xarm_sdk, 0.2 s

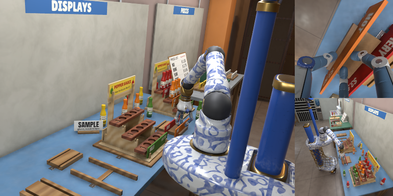R 340 -470 60, 0 0 -100, 100 1 0, 30, tips 0 -23 147, 20 11 147, -20 11 147. Base. Camera -145 1007 715, 42 -85 -32, -88 -47 9
arm.set_servo_cartesian([340.0, -470.2, 59.5, -179.8, 0.0, 90.4])
arm.set_gripper_position(180)
arm.move_thumb(0.0, -23.3, 146.8)
arm.move_index(20.4, 11.4, 146.9)
arm.move_middle(-19.7, 11.1, 146.7)
base.move(0.0, 0.0, 0.0)

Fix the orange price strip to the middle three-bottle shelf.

arm.set_servo_cartesian([339.9, -470.4, 59.7, -179.8, 0.0, 90.4])
arm.set_gripper_position(125)
arm.move_thumb(0.0, -17.3, 146.9)
arm.move_index(15.4, 8.4, 146.9)
arm.move_middle(-14.7, 9.1, 146.7)
base.move(0.0, 0.1, 0.0)
